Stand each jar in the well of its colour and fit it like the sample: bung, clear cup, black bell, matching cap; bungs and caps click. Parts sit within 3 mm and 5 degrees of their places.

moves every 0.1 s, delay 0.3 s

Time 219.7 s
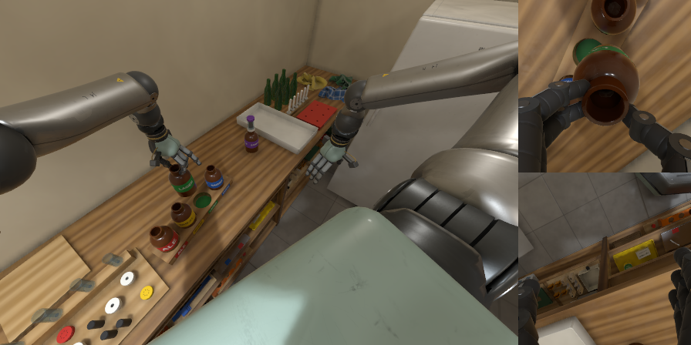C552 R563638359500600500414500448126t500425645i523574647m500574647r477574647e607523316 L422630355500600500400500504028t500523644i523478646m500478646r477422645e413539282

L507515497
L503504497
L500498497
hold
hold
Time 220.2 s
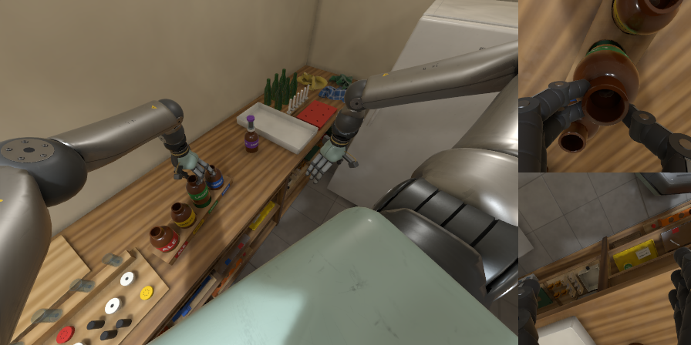C552 R563638359500600500414500448126t500425645i523574647m500574647r477574647e607523316 L431647355501600500400501505028t500523644i523478646m500478646r477422645e419549285

hold
L500496497
L499495496
Lt500459475i500536481m500536482
L499496496
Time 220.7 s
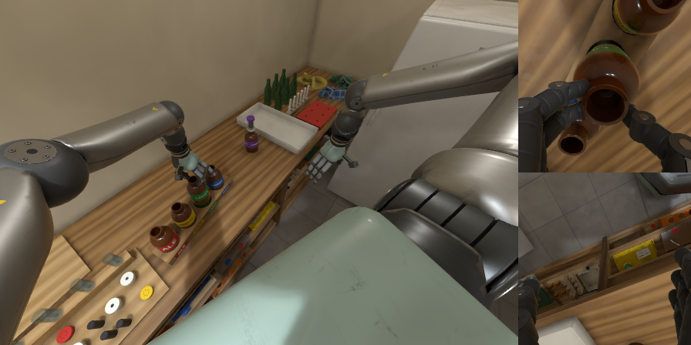C552 R563638359500600500415500448126t500425645i523574647m500574647r477574647e607523316 L431647355501600500400501505028t500523644i523478646m500478646r477422645e419550285

hold
hold
L498499498498500500500
L496500498497500499500
L498501498
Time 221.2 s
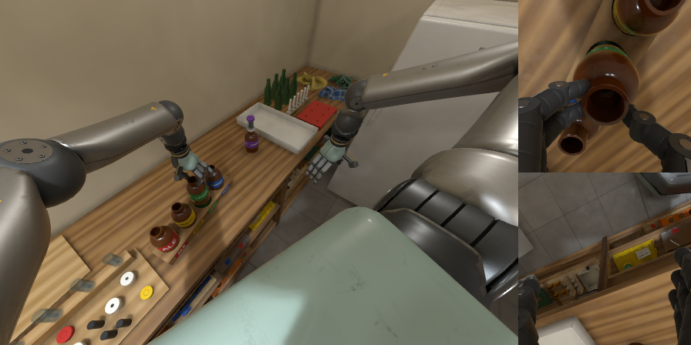C552 R563638359500600500414500448126t500425645i523574647m500574647r477574647e607523316 L431647355501600500400501505028t500523644i523478646m500478646r477422645e418549285

L499503497
L500507496
L499509496
L500505497
hold
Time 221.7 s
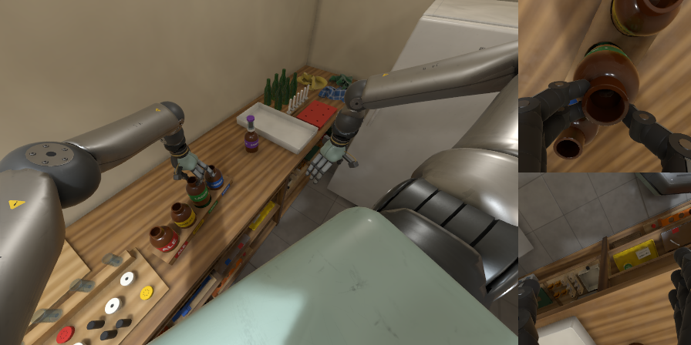C552 R563638359500600500414500448126t500425645i523574647m500574647r477574647e607523316 L430649355502600497400502505028t500523644i523478646m500478646r477422645e422552285

hold
hold
L499503496
L499509496
L500510496
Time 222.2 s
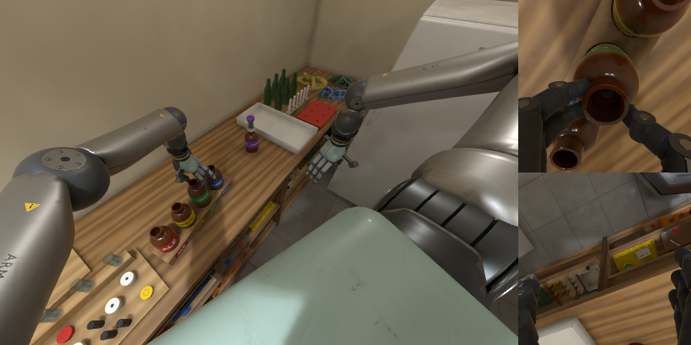C552 R563638359500600500414500448126t500425645i523574647m500574647r477574647e607523316 L430653355502600497400502505028t500523644i523478646m500478646r477422645e424555286

L500508497
L500505497
L500501497
L499499497
hold
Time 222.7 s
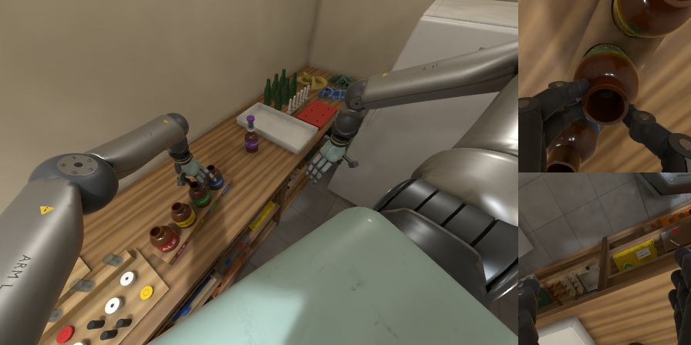C552 R563638359500600500415500448126t500425645i523574647m500574647r477574647e607523316 L430658355502600497400502505028t500523644i523478646m500478646r477422645e426559286

hold
hold
L500501497t500465482i500532484m500531486
Lt500471489i500520495m500521493r500496498
Lt500495503i500485506m500499504r500488493
Lt500528507i500447500m500467505r500482489
